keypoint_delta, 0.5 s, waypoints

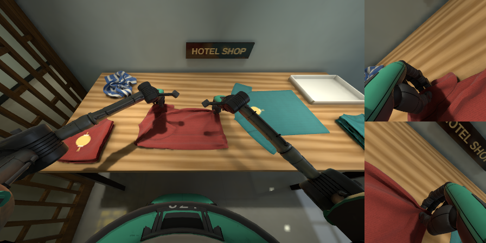R 172 483 422, 0 100 8, -1 -8 100, 0, tips 17 44 121, 20 60 125, 4 59 125, -12 54 122, -28 55 109. L -113 487 475, 0 100 7, 1 7 -100, 0, tips 17 -43 122, 22 -58 125, 4 -57 125, -12 -53 122, -28 -55 109. Base. Head 0 48. Camera 1322, 0 80 60, 100 0 0

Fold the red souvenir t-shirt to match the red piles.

R502486476499497529499495520t502523488i499481493m500491496r500501500l500500500 L500465462500499526500495526t501486494i499511496m500504498r500499500l500500500 B500500500
